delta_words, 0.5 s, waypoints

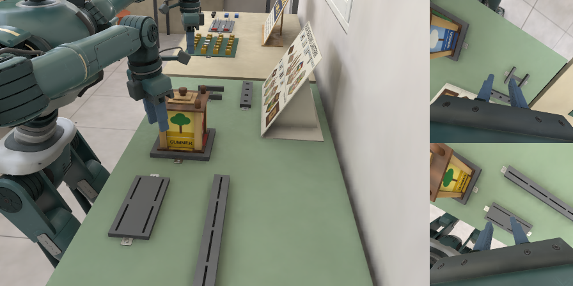R -124 420 810, 11 99 9, 61 0 -79, 37. L -78 407 1315, 0 100 0, -16 0 99, 32. Base. Camera 621, 0 51 86, 100 -1 0

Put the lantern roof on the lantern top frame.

done
